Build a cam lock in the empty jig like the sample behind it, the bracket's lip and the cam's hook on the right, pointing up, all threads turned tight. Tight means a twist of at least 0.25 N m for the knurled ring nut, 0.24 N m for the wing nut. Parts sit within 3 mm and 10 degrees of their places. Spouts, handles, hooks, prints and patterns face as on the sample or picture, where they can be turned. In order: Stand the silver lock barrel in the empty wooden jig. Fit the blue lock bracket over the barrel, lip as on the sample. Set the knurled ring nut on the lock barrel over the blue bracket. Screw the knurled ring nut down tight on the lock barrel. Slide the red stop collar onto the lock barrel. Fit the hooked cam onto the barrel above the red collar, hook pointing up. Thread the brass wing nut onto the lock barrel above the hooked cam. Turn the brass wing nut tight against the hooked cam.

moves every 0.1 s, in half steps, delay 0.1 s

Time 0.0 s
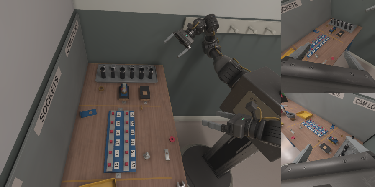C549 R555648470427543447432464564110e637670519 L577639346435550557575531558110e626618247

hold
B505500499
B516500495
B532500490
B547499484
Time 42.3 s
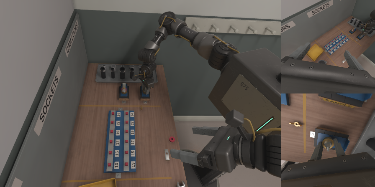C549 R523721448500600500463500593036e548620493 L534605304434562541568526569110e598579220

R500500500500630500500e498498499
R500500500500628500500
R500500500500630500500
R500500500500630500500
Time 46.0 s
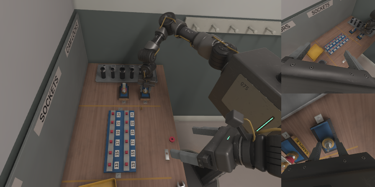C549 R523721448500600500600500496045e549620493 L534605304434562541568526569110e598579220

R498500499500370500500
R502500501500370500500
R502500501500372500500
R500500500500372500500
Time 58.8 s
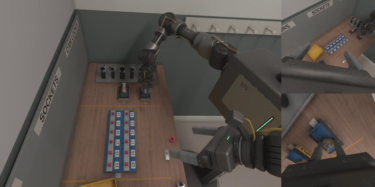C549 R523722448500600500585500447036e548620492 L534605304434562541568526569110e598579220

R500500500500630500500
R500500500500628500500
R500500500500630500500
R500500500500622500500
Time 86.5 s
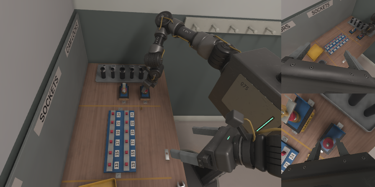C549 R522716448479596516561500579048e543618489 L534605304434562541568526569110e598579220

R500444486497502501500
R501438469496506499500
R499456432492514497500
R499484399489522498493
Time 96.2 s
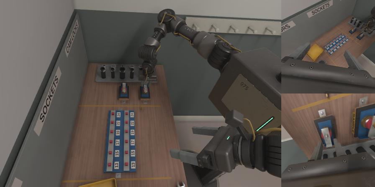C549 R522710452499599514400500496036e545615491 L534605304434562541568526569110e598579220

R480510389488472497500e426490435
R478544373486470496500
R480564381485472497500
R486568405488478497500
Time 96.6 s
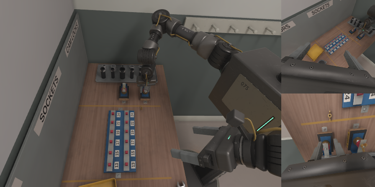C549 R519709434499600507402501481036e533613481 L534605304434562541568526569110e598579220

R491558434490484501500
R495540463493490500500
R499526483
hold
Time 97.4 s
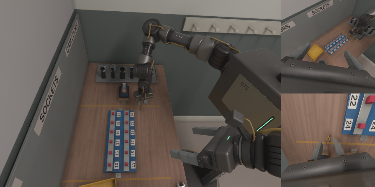C549 R517722418500600500405500469036e524620470 L534605304434562541568526569110e598579220

R500508500
R500520500
R500532500
R502540501
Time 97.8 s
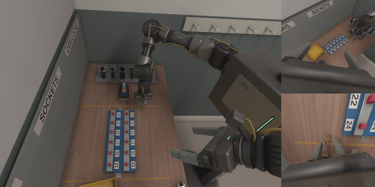C549 R517724418500600500405500469036e524621469 L534605304434562541568526569110e598579220

R501538503
R502528501
R500516500
hold
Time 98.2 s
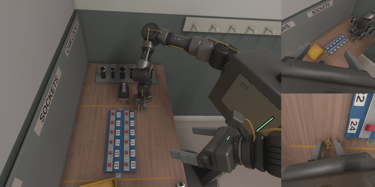C549 R517731419500600500405500469036e524625468 L534605304434562541568526569110e598579220

hold
hold
R500498500500500500464
hold
hold
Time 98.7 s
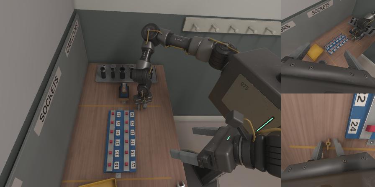C549 R517731419500600500405500469035e524625468 L534605304434562541568526569110e598579220

R500500500
hold
hold
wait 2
R501486503500498500500
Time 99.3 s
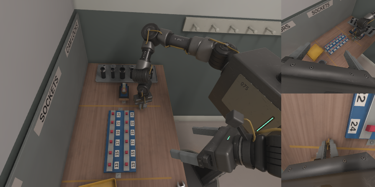C549 R517731419500600500405500469013e524625468 L534605304434562541568526569110e598579220

R502470508500494500500
R506444528500486500500e521464533
R512424548500478500500e538452551
R516408568500470500500
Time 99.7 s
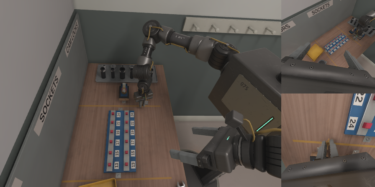C549 R517724422500600500407500463013e525622471 L534605303434562541568526569110e598579220

R520404580500466500500
R518418589500462500500
R519442591503460499500
R515478579503464499500
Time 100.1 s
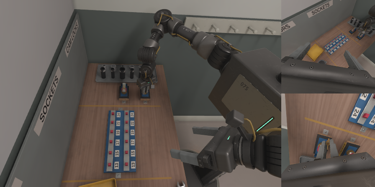C549 R520708436500600499417499444013e539614486 L534605304434562541568526569110e598579220

R511502560503472499500
R506514538500482500500
R504510519
R502506508500496500500
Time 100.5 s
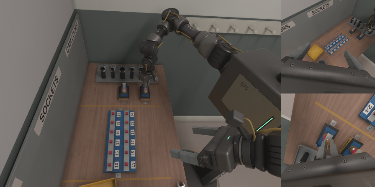C549 R522707447500600500428500430013e550615494 L534605304434562541568526569110e598579220

hold
hold
hold
R500504500500498500500
R500508500500494500500
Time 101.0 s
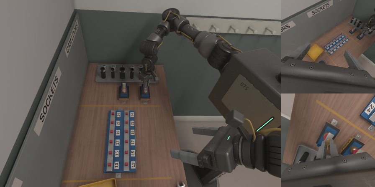C549 R523708447500600500429500430013e551615495 L534605304434562541568526569110e598579220

R502510501
R501512498
R500514500
R500514500
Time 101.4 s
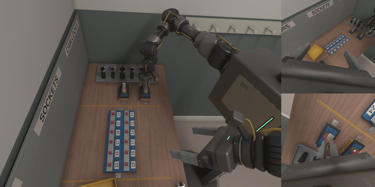C549 R523710447500600500431500428013e551616495 L534605304434562541568526569110e598579220

R500512500
R500510500
R500506500
hold
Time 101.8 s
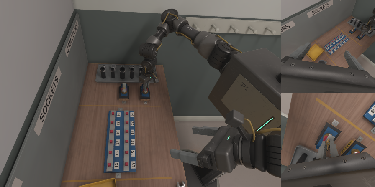C549 R523712448500600500431500428013e550616494 L534605304434562541568526569110e598579220

hold
R500502500500546500500
R500502500500592500500
R500502500500624500500
R500502500500630500500e497498501
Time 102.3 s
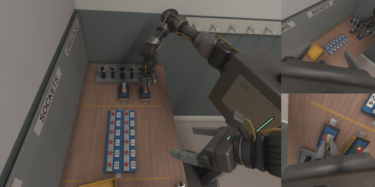C549 R523712448500600500415500447013e550616494 L534605304434562541568526569110e598579220

R500502500500630500500
R500502500500630500500
R502502501500630500500
R502502501500630500500
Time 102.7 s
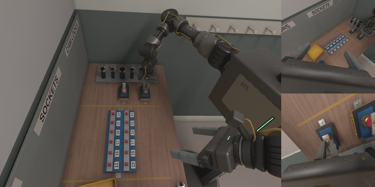C549 R523712448500600500404500528013e550616494 L534605304434562541568526569110e598579220

R502502501500630500500
R502502501500628500500e496496499
R502502501500628500500
R502502501500630500500
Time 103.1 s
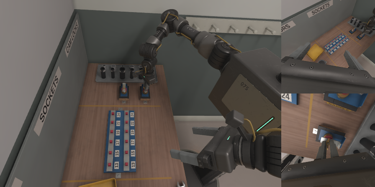C549 R523712448500600500456500590013e551617494 L534605303434562541568526569110e598579220

R503502499500630500500
R503502499500628500500
R503502499500628500500
R502502501498628499500
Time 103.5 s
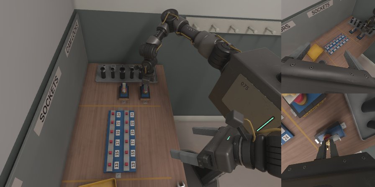C549 R523712448499600500538500593013e551616494 L534605304434562541568526569110e598579220

R503502499499630497500
R501502498501630498500e495496497 Le500502500
R501502498501628498500
R503502499500628500500
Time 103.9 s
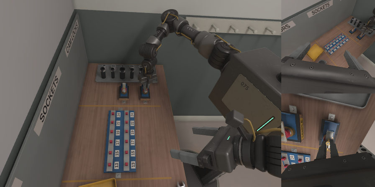C549 R523712448500600500594500534013e550617494 L534605304434562541568526569110e598579220

R503502499500628500500
R503502499500630500500
R501502498500630500500
R501502498500630500500
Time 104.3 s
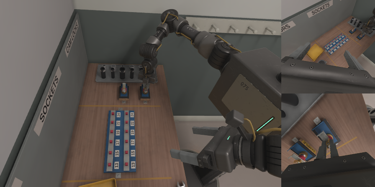C549 R523712448500600500589500454013e550617494 L534605304434562541568526569110e598579220

R500502500500630500500e496496499
R500502500498630499500
R500502500500628500500
R500502500500622500500
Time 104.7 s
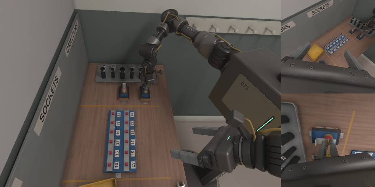C549 R523713448500600500525500403013e550616494 L534605304434562541568526569110e598579220

R500500500500584500500
hold
R500500500500508500500
hold
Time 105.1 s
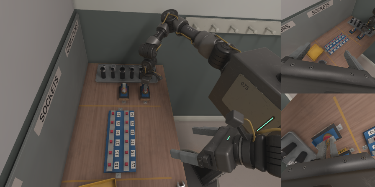C549 R523713448500600500468500405013e550617494 L534605304434562541568526569110e598579220

hold
R500500500500500500529
hold
hold
hold
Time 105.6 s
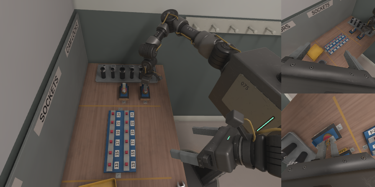C549 R523713448500600500468500405023e550617494 L534605304434562541568526569110e598579220

hold
hold
R501500498500474500500
R501500498500430500500
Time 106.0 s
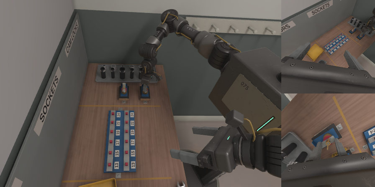C549 R523713448500600500468500405042e550617494 L534605304434562541568526569110e598579220

R500500500500392500500
R500500500500376500500
R500500500500372500500e496496499
R502500501500372500500
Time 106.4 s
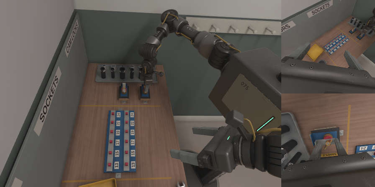C549 R523713447500600500524500403042e550617494 L534605304434562541568526569110e598579220

R500500500500372500500
R500500500500372500500
R500500500500372500500
R500500500500372500500
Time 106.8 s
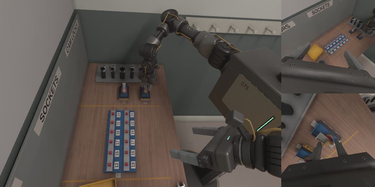C549 R523713448500600500588500453042e550617494 L534605304434562541568526569110e598579220

R500500500500372500500
R500498500500372500500e496496499
R502498501500372500500
R501498498500372500500
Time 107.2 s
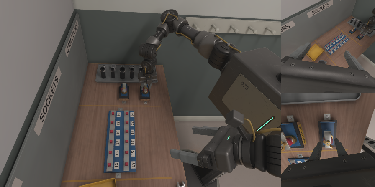C549 R523713448500600500594500533042e550617494 L534605304434562541568526569110e598579220

R501500498500370500500
R500500500500372500500
R500500500500372500500
R502500501500372500500e499496502
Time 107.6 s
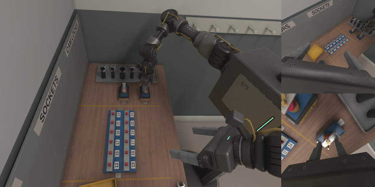C549 R523713447500600500539500592042e550617494 L534605304434562541568526569110e598579220

R500500500500372500500
R500500500500372500500
R500500500500372500500
R500500500500372500500
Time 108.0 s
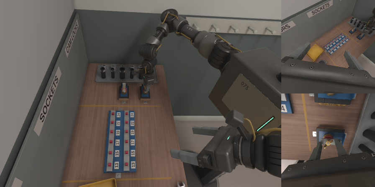C549 R523713448500600500458500591042e550616494 L534605304434562541568526569110e598579220

R500498500498372499500
R500498500498372499500
R502500501500372500500e497496501
R500500500500372500500
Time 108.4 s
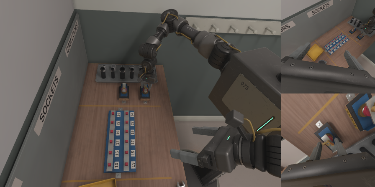C549 R523712448500600500405500531042e550617494 L534605304434562541568526569110e598579220

R501500498500372500500
R501500498500370500500
R500500500500396500500
R500498500500442500500
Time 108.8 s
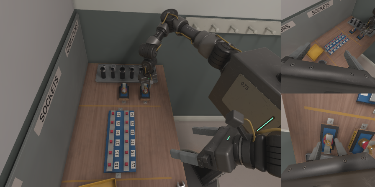C549 R523713448500600500413500450042e550616494 L534605303434562541568526569110e598579220

R500500500500480500500
hold
R500500500500500500467
hold
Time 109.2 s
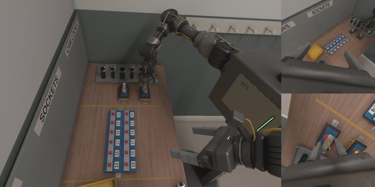C549 R523713448500600500429500429042e550616494 L534605304434562541568526569110e598579220

hold
hold
hold
hold
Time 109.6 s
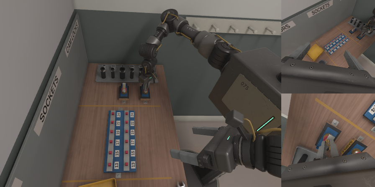C549 R523713448500600500429500429014e550616494 L534605304434562541568526569110e598579220

R500500500500526500494
R500500500500570500500
R500500500500608500500
R500500500500624500500e498496499 Le502500501
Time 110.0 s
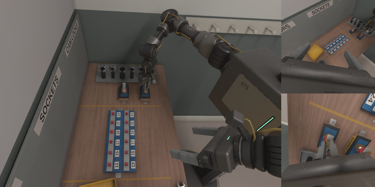C549 R523713448500600500413500451014e550616494 L534605304434562541568526569110e598579220

R502500501500628500500
R502500501500628500500
R502500501500630500500
R502500501500630500500
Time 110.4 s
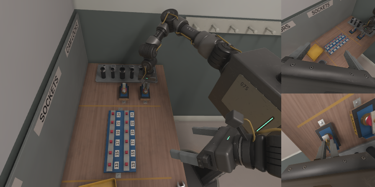C549 R523713448500600500405500530013e550616494 L534605303434562541568526569110e598579220

R502500501500630500500
R502500501500628500500
R502500501500630500500e494496498
R503500499501630498500
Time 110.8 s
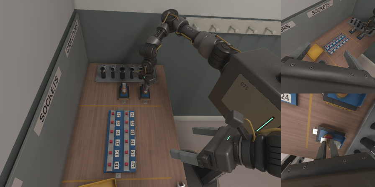C549 R523713448500600500458500591013e551617494 L534605303434562541568526569110e598579220

R501500498501628498500
R500500500500630500500
R500500500500630500500
R500500500500630500500
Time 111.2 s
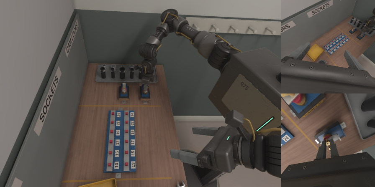C549 R523713448500600500540500592013e550616494 L534605304434562541568526569110e598579220

R503500499500628500500
R503500499500628500500
R501500498500630500500
R501502498501630498500e495496497 Le500502500
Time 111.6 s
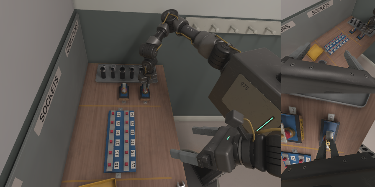C549 R523713448499600500595501532013e551617494 L534605304434562541568526569110e598579220

R501502498501630498500
R501500498500628500500
R501500498500628500500
R500502500498628499500
